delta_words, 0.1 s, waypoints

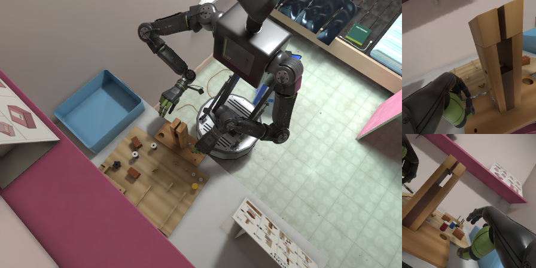R -168 1158 561, -44 64 -63, -37 -77 -52, 66, tips 15 6 125, 24 87 126, 6 88 126, -10 40 66, -21 39 60. L -19 1164 376, -40 92 -1, 55 24 80, 0, tips 18 -38 105, 19 -54 108, 6 -45 65, -10 -42 57, -22 -41 52. Base. Camera 1261, 1 93 36, 100 -1 0

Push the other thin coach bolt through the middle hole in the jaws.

R right 0 ccw 1 open 1t500500500m500501500r500500500l500500500 L left 2 away 2 tipaway 1 ccw 1 tipleft 2 open 1t500497498i500502498m500500500r501501501l501501500 B500500500
